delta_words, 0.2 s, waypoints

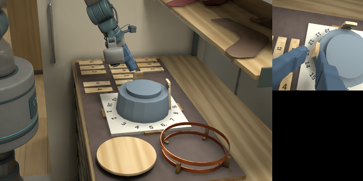R 9 535 1225, 48 87 11, 10 7 -99, 24. Base. Camera 701, 2 46 89, 100 -5 0

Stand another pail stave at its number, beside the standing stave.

R right 1 down 3 near 8 tipaway 2 ccw 6 tipright 1 B501500500
